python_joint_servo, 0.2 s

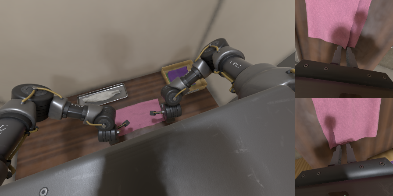R joints 62 26 -125 113 -54 -57 83, 338 -215 35, 27 -5 -96, 96 -1 27, 16. L joints 63 4 -127 106 -66 -51 -76, 335 99 37, 27 3 -96, -96 1 -27, 16. Torso joints 916. Base. Camera 110 -22 791, 43 -16 -89, -34 -94 0
right.servo_j([1.082, 0.457, -2.181, 1.976, -0.944, -0.990, 1.450])
right.gripper.move(0.016)
left.servo_j([1.108, 0.078, -2.211, 1.851, -1.146, -0.883, -1.318])
left.gripper.move(0.016)
torso.move(0.916)
base.move(0.000, 0.000, 0.000)

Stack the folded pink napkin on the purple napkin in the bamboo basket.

right.servo_j([1.110, 0.487, -2.171, 2.025, -0.978, -0.968, 1.472])
left.servo_j([1.133, 0.102, -2.205, 1.911, -1.171, -0.876, -1.294])
